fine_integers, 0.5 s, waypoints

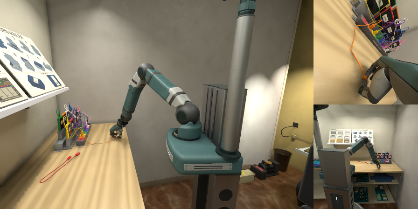R 481 -418 1, -12 -30 -95, 93 -36 0, 0, tips 18 35 107, 18 58 108, 6 43 74. Base. Camera 251 696 501, -6 -98 -20, -100 6 3
48061,-41809,138,24158,16580,-4052,6,1783,3547,10674,1849,5764,10807,642,4340,7384,0,0,0

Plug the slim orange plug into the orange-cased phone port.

48071,-41815,141,24164,16560,-4078,0,1782,3683,10636,1848,5727,10798,639,4356,7392,-2,0,-1
